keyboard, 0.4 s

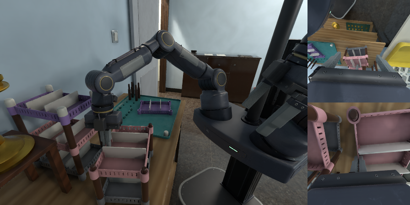R -165 357 397, 0 99 -13, 100 0 -5, 2. L 237 169 290, -39 91 12, -29 0 -96, 110. Base. Camera 1273, 0 43 90, 100 0 0

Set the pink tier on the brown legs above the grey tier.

R> z14
